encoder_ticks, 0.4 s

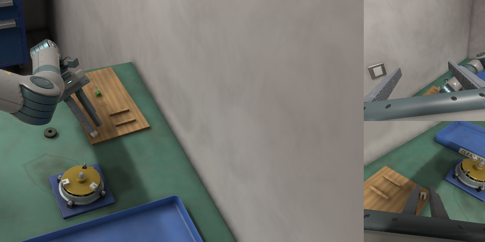R joints 66 39 -96 98 36 -110 -42, 611 -402 57, 19 -73 -66, -97 -25 0, 25. L joints 37 13 -17 138 -129 73 10, 559 -11 463, 55 -83 -7, -83 -55 6, 128. Torso joints 815. Camera 18 -1344 1222, 51 49 -71, 77 -63 12
2796,2492,958,3167,2453,794,1573,25,2472,2197,1855,3620,581,2884,2163,128,815

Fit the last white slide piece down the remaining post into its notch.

2779,2484,953,3144,2440,813,1577,25,2472,2197,1855,3621,581,2884,2163,128,815
